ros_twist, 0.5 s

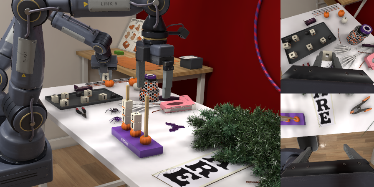R 321 -501 302, 0 0 -100, 0 -100 0, 110. L 555 205 162, 37 53 -76, 83 -56 0, 29. Base. Camera -254 -1316 571, 53 80 -27, 84 -54 3

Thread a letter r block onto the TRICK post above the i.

right_twist: {linear: {x: 0.000, y: 0.000, z: 0.000}, angular: {x: 0.00, y: 0.00, z: 0.00}}
right_gripper: {position: 0.110}
left_twist: {linear: {x: -0.066, y: -0.213, z: 0.078}, angular: {x: 0.00, y: 0.00, z: -0.69}}
left_gripper: {position: 0.023}
cmd_vel: {linear: {x: 0.000, y: 0.000}, angular: {z: 0.000}}
